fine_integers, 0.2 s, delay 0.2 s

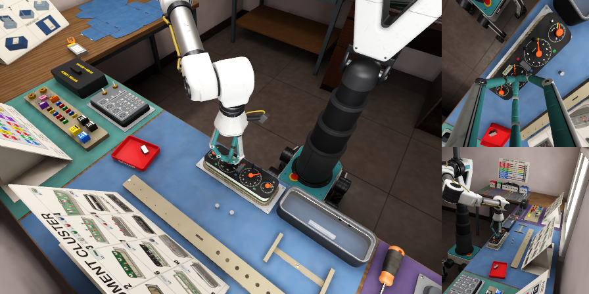R 452 -189 71, 0 0 -100, 98 21 0, 0, tips 0 -5 200, 5 3 200, -4 3 200. Base. Camera 811 62 684, -49 -38 -79, -62 78 0
45211,-18935,7118,19726,24397,-42,0,0,-508,19951,519,255,19969,-396,268,19976,0,0,0

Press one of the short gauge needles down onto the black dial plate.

45202,-18929,10834,19716,24401,-33,768,0,778,19505,-948,-572,19315,1156,-660,19332,13,10,-1
